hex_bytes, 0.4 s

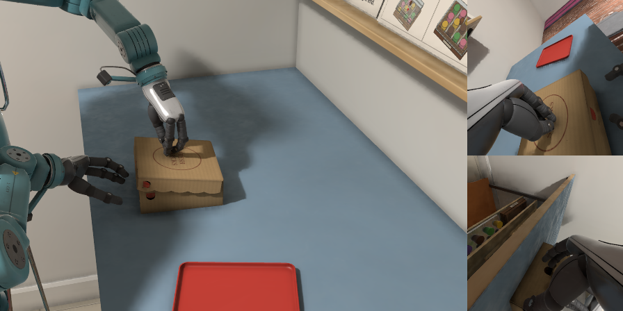R -235 635 1012, 87 49 6, -7 0 100, 70, tips 15 4 124, 21 89 126, 4 89 125. L -138 582 1082, 0 100 0, -69 0 73, 0, tips 13 -42 123, 22 -50 125, 3 -52 125. Base. Camera 1475, 0 48 87, 100 0 0

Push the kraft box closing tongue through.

7EF80281C80080080047280080080080080080080080080080E8048A9800800800FFF8017F480480080080080C808805800800800
